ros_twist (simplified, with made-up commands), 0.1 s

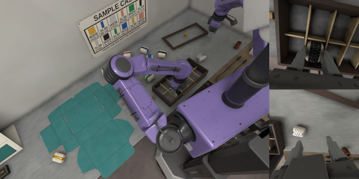R 470 -389 152, 0 0 -100, 43 -90 0, 66. L 300 -8 53, 0 0 -100, 19 -98 0, 43. Base. Camera -12 357 846, 48 -17 -86, -48 -87 -10

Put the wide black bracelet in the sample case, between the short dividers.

right_twist: {linear: {x: 0.000, y: 0.000, z: 0.000}, angular: {x: 0.00, y: 0.00, z: 0.00}}
right_gripper: {position: 0.066}
left_twist: {linear: {x: 0.000, y: 0.000, z: -0.004}, angular: {x: 0.00, y: 0.00, z: 0.09}}
left_gripper: {position: 0.058}
cmd_vel: {linear: {x: 0.000, y: 0.000}, angular: {z: 0.00}}
